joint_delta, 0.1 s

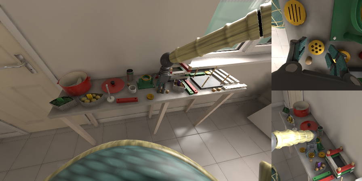R joints 135 20 38 112 -53 -51 143, 666 -59 32, -1 1 -100, 100 10 0, 70. Torso joints 489. Camera 130 17 519, 69 15 -71, 21 -98 0

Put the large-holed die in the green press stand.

R498499498502497504502500
